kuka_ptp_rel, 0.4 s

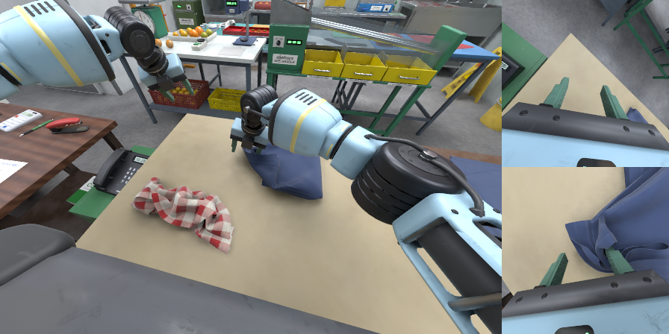R joints 114 -10 -85 48 -99 75 58, 610 128 33, 13 23 -97, 1 -97 -23, 70. L joints 138 50 -104 80 85 -66 -119, 690 366 173, 49 1 -87, 42 -88 23, 60. Torso joints 347. Base. Camera 209 17 443, 63 14 -77, 22 -98 0

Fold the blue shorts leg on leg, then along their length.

R: PTP_REL {A1 -0.09, A2 0.06, A3 0.07, A4 0.28, A5 -0.16, A6 -0.71, A7 0.17}
